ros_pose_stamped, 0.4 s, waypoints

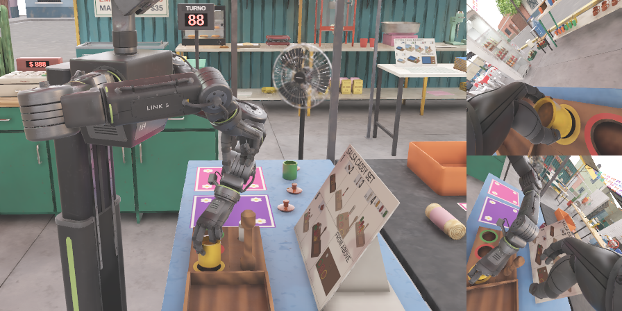R 451 -252 321, 0 0 -100, 34 94 0, 44, tips 13 11 104, 20 67 105, 5 68 105, -8 34 56, -17 33 50. L 366 -204 89, 0 0 -100, 34 94 0, 49, tips 13 -8 104, 20 -70 105, 5 -70 105, -8 -36 47, -18 -35 43. Base. Camera 768 -1231 670, -30 90 -31, 95 31 0
right_pose: {position: {x: 0.4512, y: -0.2517, z: 0.3206}, orientation: {x: -0.173, y: -0.985, z: 0.000, w: 0.000}}
right_gripper: {position: 0.0443}
right_thumb: {thumb_x: 0.0127, thumb_y: 0.0106, thumb_z: 0.1044}
right_index: {index_x: 0.0198, index_y: 0.0674, index_z: 0.1050}
right_middle: {middle_x: 0.0049, middle_y: 0.0677, middle_z: 0.1054}
right_ring: {ring_x: -0.0081, ring_y: 0.0337, ring_z: 0.0556}
right_little: {little_x: -0.0174, little_y: 0.0330, little_z: 0.0502}
left_pose: {position: {x: 0.3658, y: -0.2045, z: 0.0893}, orientation: {x: -0.174, y: -0.985, z: 0.000, w: 0.001}}
left_gripper: {position: 0.0492}
left_thumb: {thumb_x: 0.0134, thumb_y: -0.0079, thumb_z: 0.1044}
left_index: {index_x: 0.0199, index_y: -0.0698, index_z: 0.1052}
left_middle: {middle_x: 0.0049, middle_y: -0.0696, middle_z: 0.1051}
left_ring: {ring_x: -0.0084, ring_y: -0.0359, ring_z: 0.0474}
left_little: {little_x: -0.0183, little_y: -0.0348, little_z: 0.0432}
base: {forward: 0.0000, left: 0.0000, turn_left: 0.000}

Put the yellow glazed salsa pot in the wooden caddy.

right_pose: {position: {x: 0.4512, y: -0.2518, z: 0.3206}, orientation: {x: -0.173, y: -0.985, z: 0.001, w: 0.000}}
right_gripper: {position: 0.0445}
right_thumb: {thumb_x: 0.0120, thumb_y: 0.0102, thumb_z: 0.1045}
right_ring: {ring_x: -0.0081, ring_y: 0.0338, ring_z: 0.0550}
right_little: {little_x: -0.0173, little_y: 0.0330, little_z: 0.0503}
left_pose: {position: {x: 0.3644, y: -0.2044, z: 0.0820}, orientation: {x: -0.174, y: -0.985, z: 0.000, w: 0.000}}
left_gripper: {position: 0.0342}
left_thumb: {thumb_x: 0.0139, thumb_y: -0.0275, thumb_z: 0.1019}
left_index: {index_x: 0.0187, index_y: -0.0600, index_z: 0.1042}
left_middle: {middle_x: 0.0050, middle_y: -0.0591, middle_z: 0.1031}
left_ring: {ring_x: -0.0086, ring_y: -0.0353, ring_z: 0.0469}
left_little: {little_x: -0.0178, little_y: -0.0344, little_z: 0.0432}
base: {forward: 0.0000, left: 0.0001, turn_left: 0.000}
